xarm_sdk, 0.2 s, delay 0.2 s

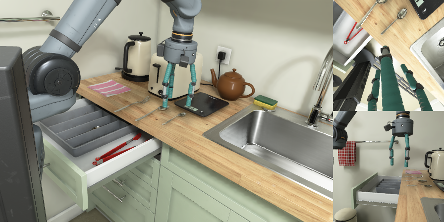R 315 -491 1048, -1 0 -100, 50 -87 0, 80. Base. Camera -445 -182 1407, 84 -31 -44, -31 -95 9
arm.set_servo_cartesian([315.3, -491.2, 1048.4, -179.8, 0.2, 29.7])
arm.set_gripper_position(528)
base.move(0.0, 0.0, 0.0)

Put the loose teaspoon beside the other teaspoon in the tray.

arm.set_servo_cartesian([357.5, -508.0, 1010.8, -180.3, 0.0, 45.9])
arm.set_gripper_position(360)
base.move(-0.2, -0.1, 0.0)
